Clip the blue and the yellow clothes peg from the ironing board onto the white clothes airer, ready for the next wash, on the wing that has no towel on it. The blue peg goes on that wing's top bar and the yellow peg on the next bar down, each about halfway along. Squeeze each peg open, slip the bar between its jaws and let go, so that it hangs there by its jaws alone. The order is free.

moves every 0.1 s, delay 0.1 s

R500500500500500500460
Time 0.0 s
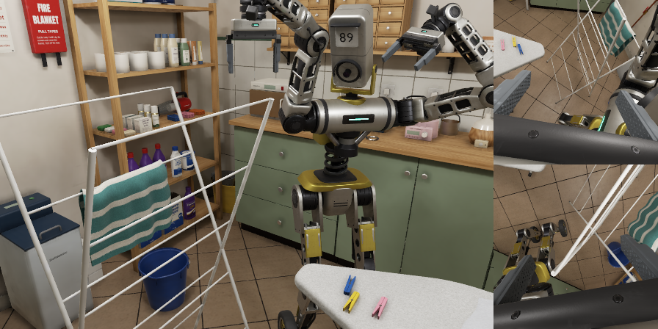C521 R507530498500600500401500483110e552509542 L617528532428561468450486586110e701550540

R499501497500499501460
R497503493500499503460
R493507484499497506460
R489512475498495509462
R486516465498493512500
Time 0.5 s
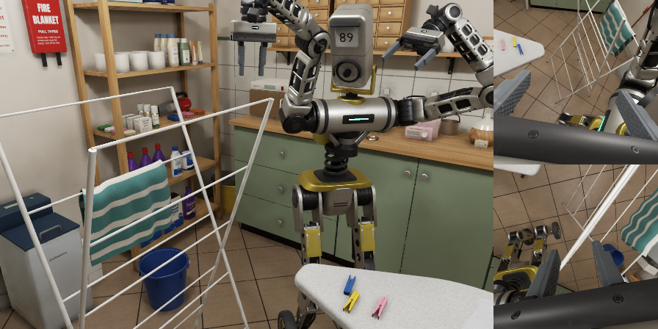C521 R505532492493600499402493480032e553510540 L617528532428561468450486586110e701550540

R483519458498491516500
R481520454498490519500e505513479
R481520452498489520500
R480520452498489520500
R481521452498488521500
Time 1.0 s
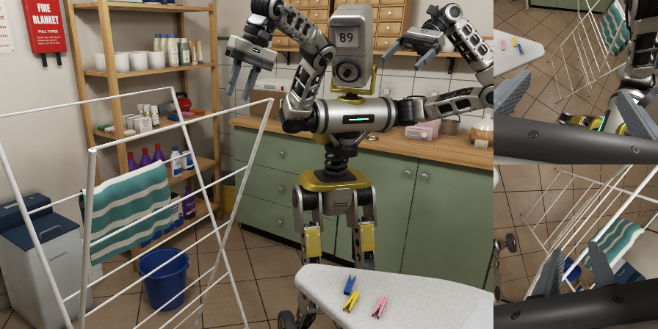C521 R495543469463593492415463464032e555517529 L617528532428561468450486586110e701550540

R482521452499487522500
R483520452500487523500
R483520452500486524500e508524479
R484520453501486525500
R486520455502485525500
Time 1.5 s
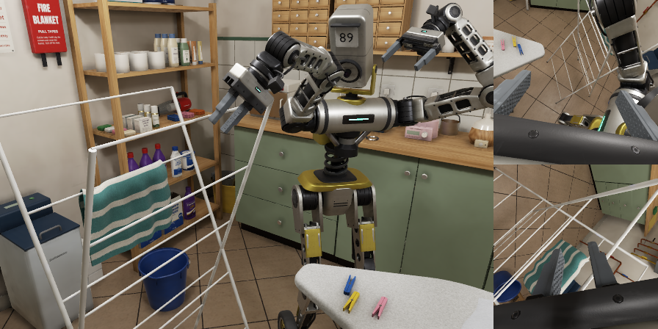C521 R486554442432570479448433446032e559530516 L617528532428561468450486586110e701550540

R487520456503485526500
R489520457503484527500
R492520459504483527500
R495519463505482526500
R498519465506482526500
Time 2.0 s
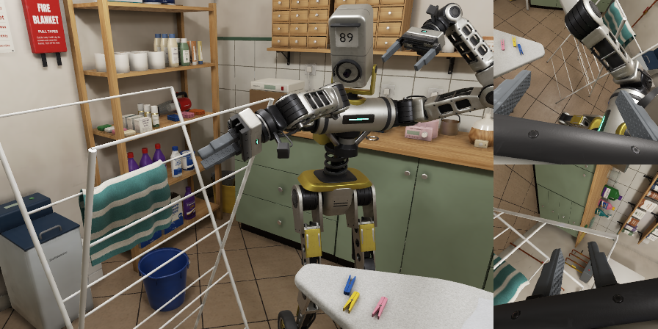C521 R480566419415534459502425433032e563550505 L617528532428561468450486586110e701550540

R501519468508482526500
R504519472509481525500
R507519476510481524500
R511519479511482523500
R513520481513482523500
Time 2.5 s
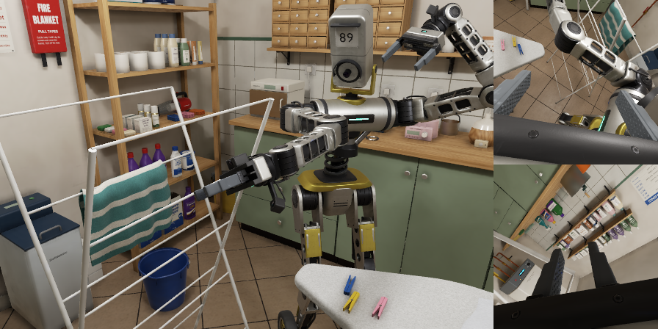C521 R482576403426505433557451433032e564571500 L617528532428561468450486586110e701550540

R515520484514482522500
R517520487515483522500
R518520490515483522500e498531503
R519520492516483521500e497530504
R520521493516484521500e496526504
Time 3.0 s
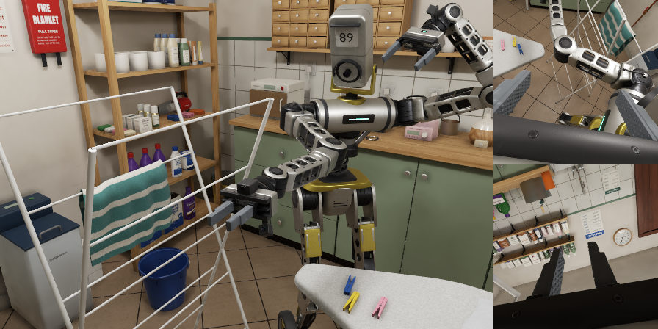C521 R491587396451501413587500451032e563588500 L617528532428561468450486586110e701550540

R522520495516484522500
R522520497516484522500
R523520498516484522500
R523521500515484522500
R524520501515484522500
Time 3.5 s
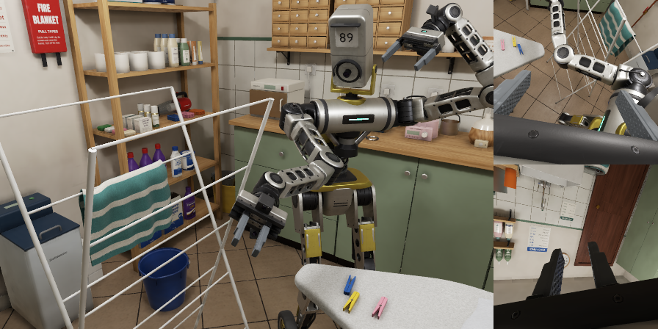C521 R503599394477515404587548486032e561600502 L617528532428561468450486586110e701550540

R524520502515484522500
R524520504515484522500
R525520505515483522500
R525520506515483522500
R525520507515483521500
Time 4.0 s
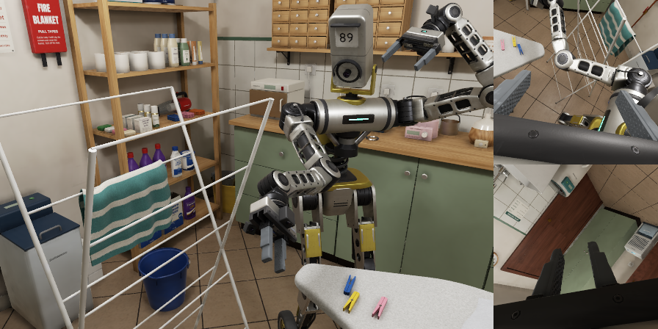C521 R517610396496537407556578528032e560606504 L617528532428561468450486586110e701550540

R525520508516483521500
R525519509515483522500
R525519511515482521500
R526520511516482521500
R526519512515482521500
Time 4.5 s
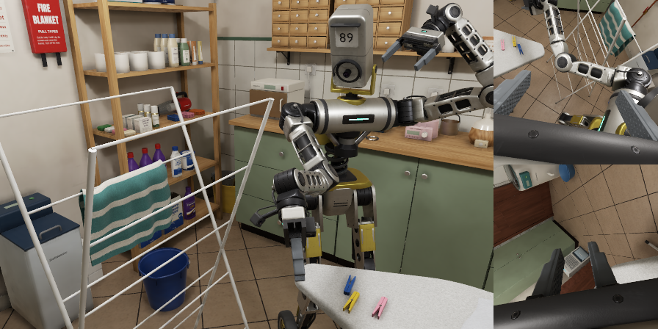C521 R531621401504562422508578563032e560609505 L617528532428561468450486586110e701550540

R527518514515482520500
R527517515516482520500
R527517516516482520500
R528516517515482520500
R529516519515481520500
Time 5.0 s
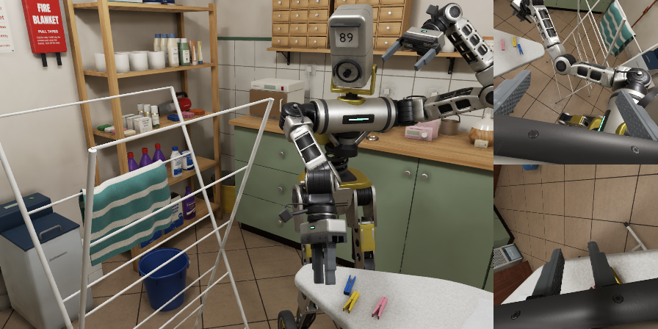C521 R545631409498583444457549575032e562609506 L617528532428561468450486586110e701550540

R530515520514482520500
R529514519513483520500
R527512518511485517500
R523509515509488513500
R517506511506492510500
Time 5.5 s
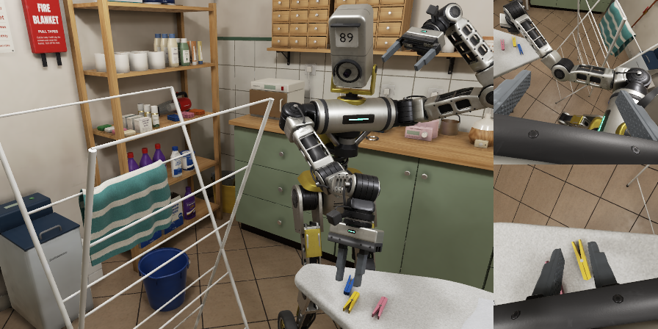C521 R561638420481591462423510563032e568611509 L617528532428561468450486586110e701550540

R510504507504495506500
R505502504502497503500
R502500501
hold
hold
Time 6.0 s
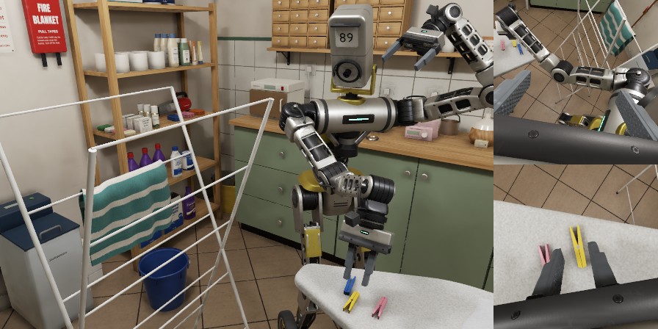C521 R565640422475591465418500558032e571611510 L617528532428561468450486586110e701550540

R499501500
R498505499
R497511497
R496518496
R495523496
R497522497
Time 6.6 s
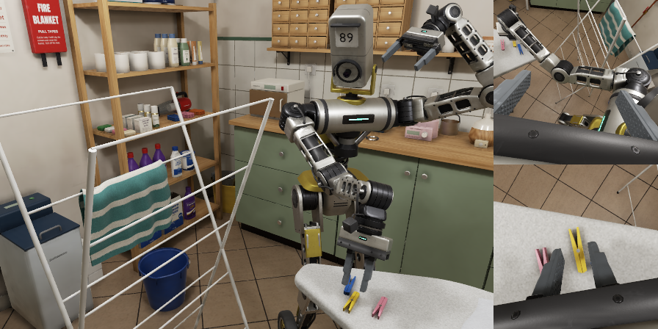C521 R564644421476591466419500558032e570612510 L617528532428561468450486586110e701550540

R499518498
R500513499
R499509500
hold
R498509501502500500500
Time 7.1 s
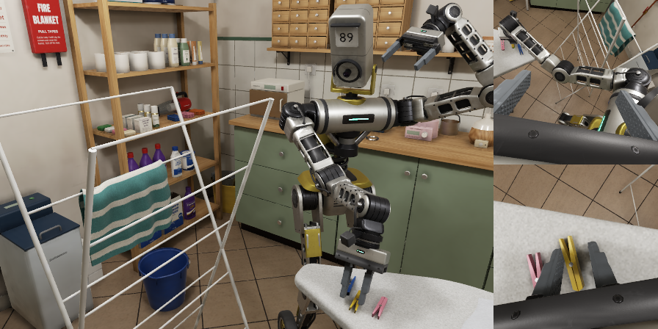C521 R563651420476590464418501558032e568613510 L617528533428561468450486586110e701550540

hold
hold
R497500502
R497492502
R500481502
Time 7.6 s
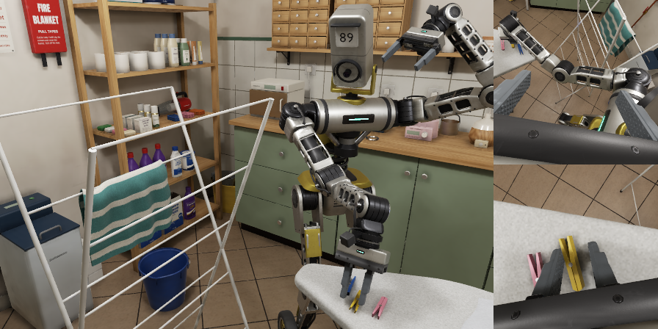C521 R563651420476591465418501558032e568613510 L617528532428561468450486586110e701550540

R503473503
R504476504
R504483504
R502491503
hold
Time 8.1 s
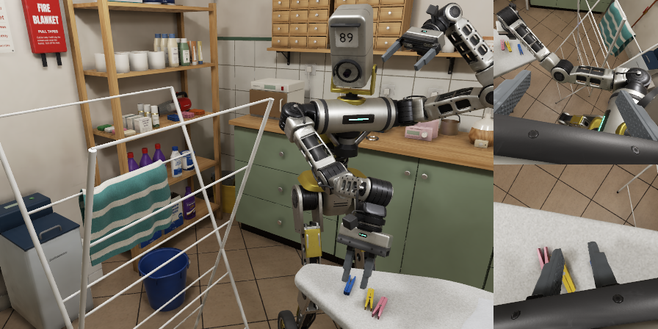C521 R564640422476591466418500558032e570611510 L617528532428561468450486586110e701550540

hold
hold
R504501502500498500492
R510503504500495500500
R516505507500491500500
R520507508500489500500e502514510
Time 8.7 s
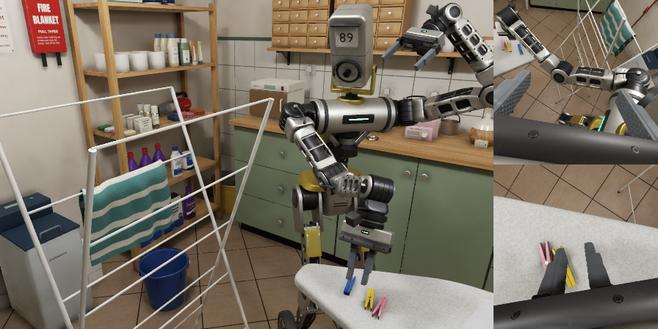C521 R566640423477591465416500555024e571612511 L617528532428561468450486586110e701550540

R522511509500489500500e498516509
R519515508500490500500e496515509
R513518505500494500500e493512506
R505519502500497500500e491510503
R500517500e493507502
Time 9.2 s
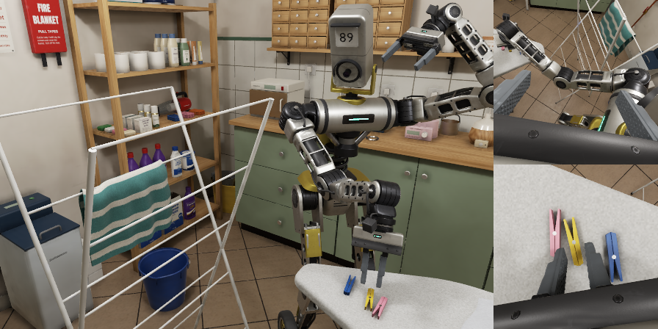C521 R576647427483591461408500539024e570619515 L617528532428561468450486586110e701550540

R500513500
R500508500
R500506500
hold
hold
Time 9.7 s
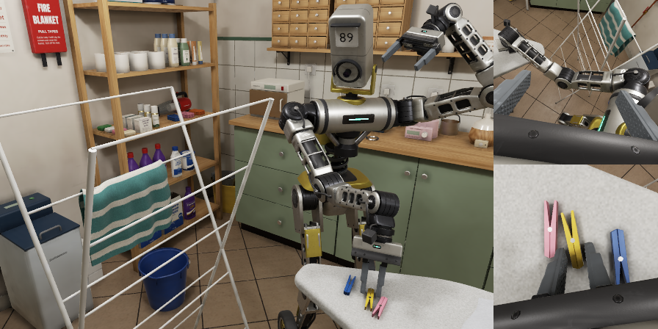C521 R577653427484591461408500538024e569622516 L617528532428561468450486586110e701550540

hold
R500500500500500500487
hold
hold
hold
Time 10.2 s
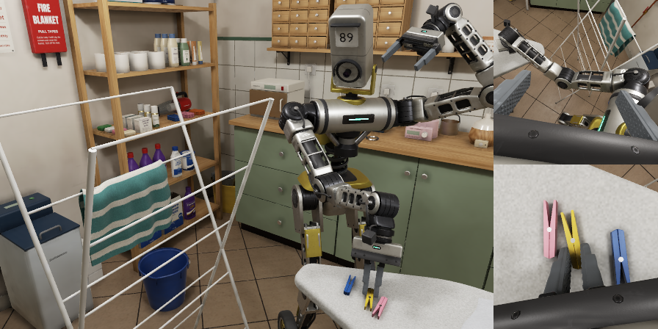C521 R577653427484591461408500538014e569622516 L617528532428561468450486586110e701550540

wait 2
R500496500
R499491501
R494487507500501500500
R487486514500502500500
R481491520500502500500
R477497524500503500500
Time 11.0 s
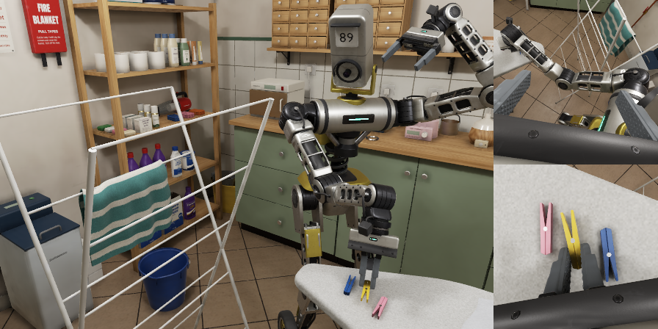C521 R574648430484591461408500539014e568624518 L617528532428561468450486586110e701550540

R476500526500503500500
R476500527500503500500
R476502526501503501500
R477505524501503501500
R484510517500503500500
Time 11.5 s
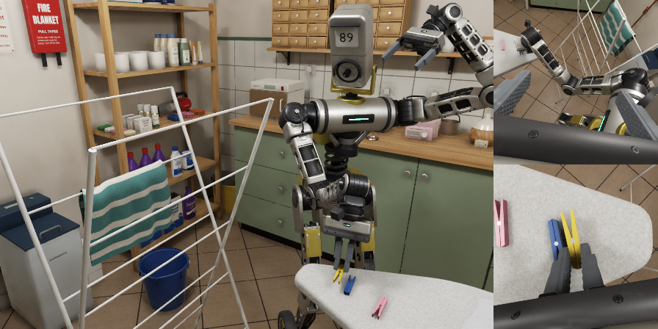C521 R561647444482590461410500544014e564635527 L617528532428561468450486586110e701550540

R491514510
R496512504
R499509501
hold
hold
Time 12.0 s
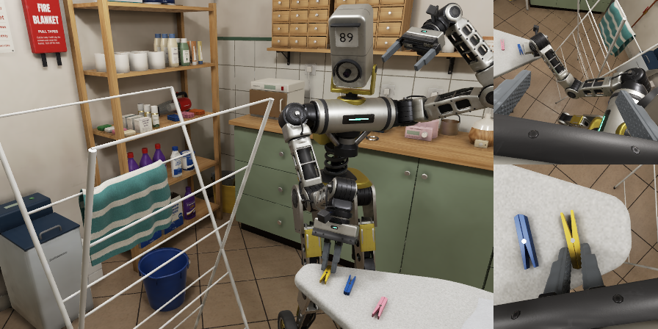C521 R556653450481590462411500546014e562639533 L617528532428561468450486586110e701550540

hold
R500500500500500500518
hold
hold
hold
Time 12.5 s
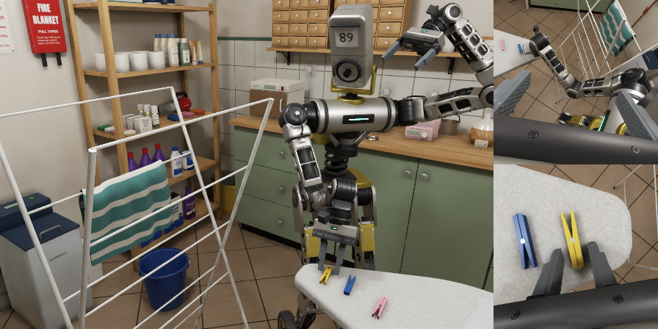C521 R556653450481590462411500546032e562639533 L617528532428561468450486586110e701550540

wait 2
R499500498504500498500
R498499495508500496500
R495499491513500494500
R493499488517500492500
R493500487519500490500
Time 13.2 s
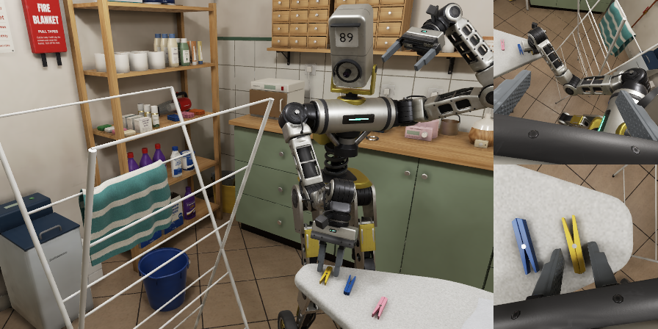C521 R555653447486595473411500546032e562635526 L617528532428561468450486586110e701550540

R494501488519500490500
R494501489516500491500
R495502491513500493500
R497502494509500495500
R499501496506500497500
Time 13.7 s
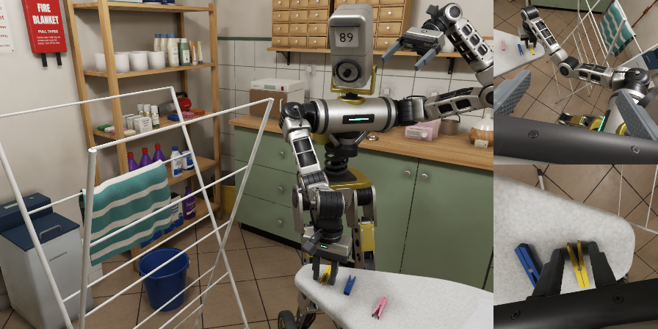C521 R552654441502600505411500546032e555616508 L617528532428561468450486585110e701550540

hold
hold
hold
R500500500500500500468
hold
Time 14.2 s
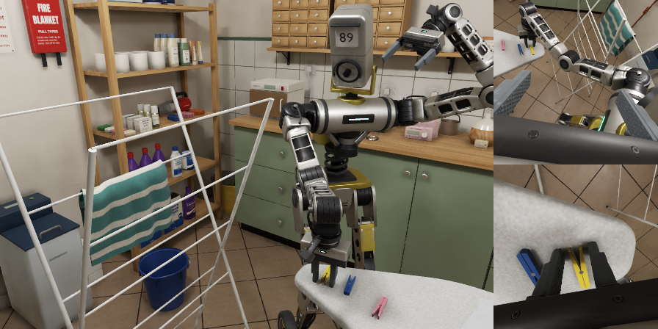C521 R551654440505599510411500546032e553612505 L617528532428561468450486586110e701550540

hold
hold
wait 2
R500496499
R500491495499500500500
R498486485493499500500
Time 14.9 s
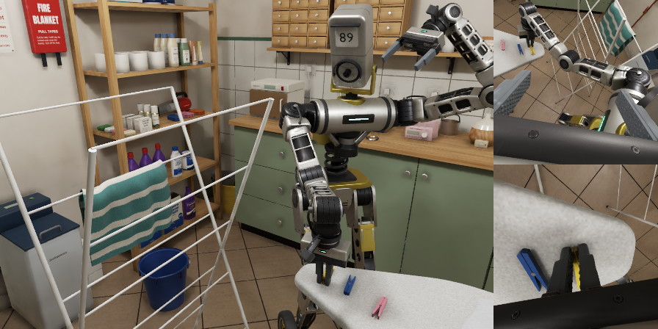C521 R551653440505599510411500546010e553611505 L617528532428561468450486586110e701550540

R496483474486497498500
R493482468479494496500
R489481466474492496500
R485479470472490496500
R482476476471489498500
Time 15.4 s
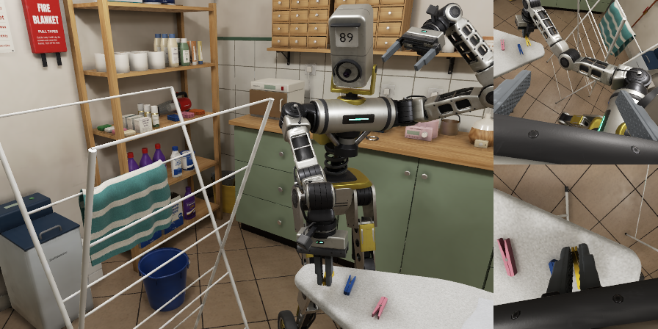C521 R548644426510598481408516536010e552611505 L617528532428561468450486586110e701550540

R479477482470491501500
R477477488471492504500
R473478494472494508500
R470480499472497512500
R468481504474500516500
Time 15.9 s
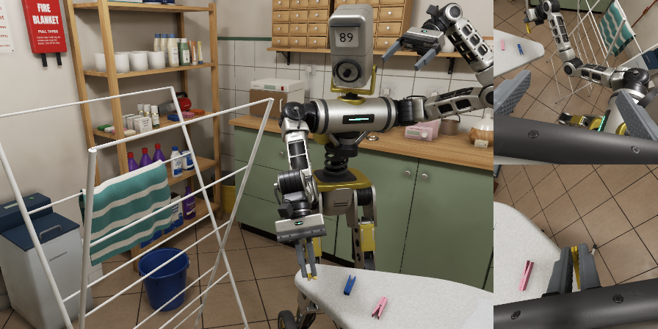C521 R536631417513575435403524508010e548625514 L617528532428561468450486586110e701550540

R467481509476502519500
R465481514480504521500
R462481518483507523500
R462481522487509526500
R461482525491511527500
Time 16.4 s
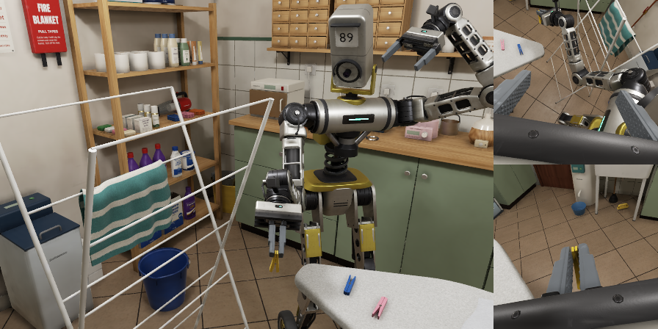C521 R517620423488541410401489509010e541639529 L617528532428561468450486586110e701550540

R461482527496512527500
R461482528500514526500
R461482529505515525500e492503509
R461483531509516524500
R461483532511517522500
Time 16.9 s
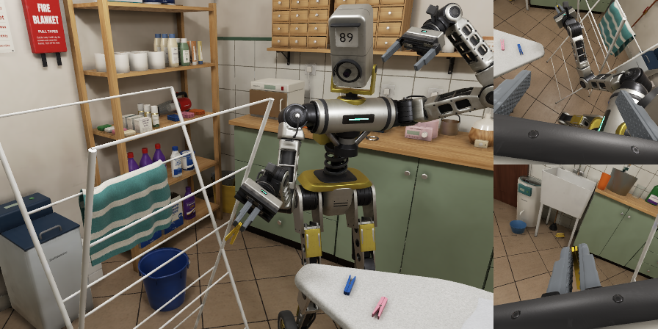C521 R496610439451521415423444530010e534644540 L617528532428561468450486586110e701550540

R462484533513517519500
R466485531514516515500
R470487528514515511500
R476489522512512508500
R482492518510509506500
